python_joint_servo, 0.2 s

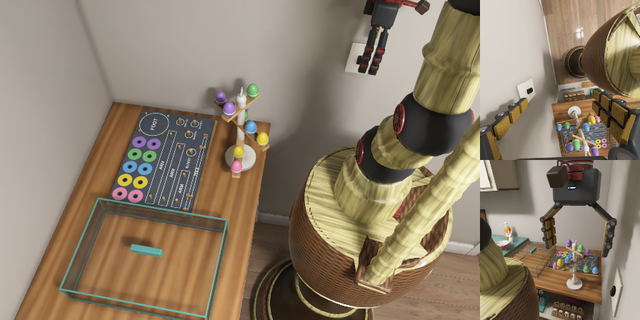R joints 74 -22 26 118 -1 58 -78, 124 -333 473, -1 0 -100, -7 100 0, 131. Torso joints 416. Base. Camera 147 593 1236, 19 -53 -83, -93 -35 1
arm.servo_j([1.289, -0.377, 0.445, 2.062, -0.012, 1.015, -1.357])
arm.gripper.move(0.131)
torso.move(0.416)
base.move(0.000, 0.000, 0.000)

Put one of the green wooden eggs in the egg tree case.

arm.servo_j([1.142, -0.363, 0.456, 2.059, -0.003, 0.992, -1.363])
arm.gripper.move(0.091)
